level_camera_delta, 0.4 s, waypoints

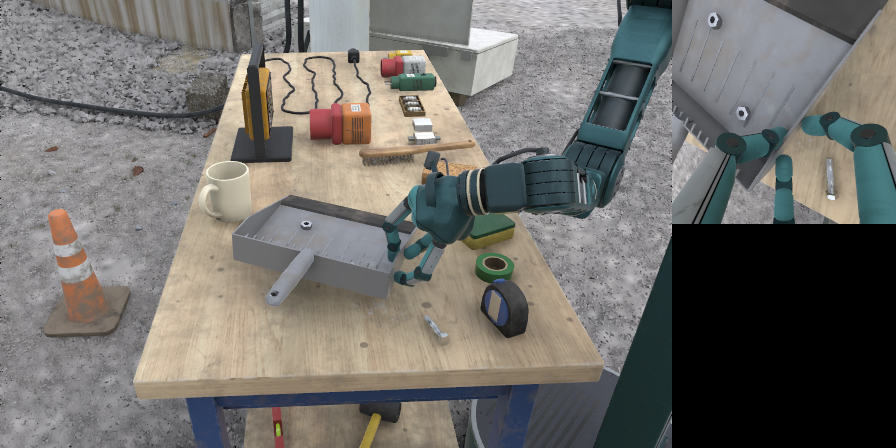R 86 505 686, -47 85 23, 81 52 -28, 26, tips 0 -4 151, 25 14 150, -28 16 151. Camera 598, -1 55 84, 100 1 0

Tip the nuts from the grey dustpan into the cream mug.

R485485504516497509483t500519486i490494497m508495498
